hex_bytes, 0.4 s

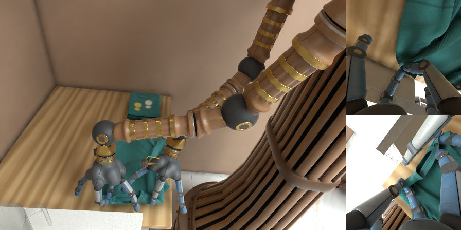R 18 779 445, -26 80 -53, 7 57 82, 0, tips 0 -7 182, 116 0 177, 0 12 182, -123 0 175. L -152 784 433, 0 97 -25, 24 25 94, 0, tips 0 11 175, 115 0 177, 0 -8 173, -116 0 177. Camera 827, 7 63 77, 99 -12 0

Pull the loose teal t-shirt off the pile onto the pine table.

7F48047F8800800800E1380062A85791F8007588029EE89E7478007798078037FF800800800DD18008E784F91F8007558016DE87B6B380073A
